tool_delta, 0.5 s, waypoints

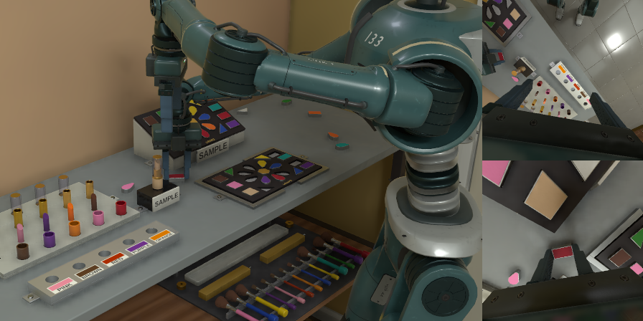R -125 815 1683, 0 100 -1, 98 1 18, 37. L -113 547 1388, 0 100 0, -6 0 -100, 110. Base. Camera 1672, 1 42 91, 100 -3 0

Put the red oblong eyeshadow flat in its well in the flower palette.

R504525473500500490497 B500500500
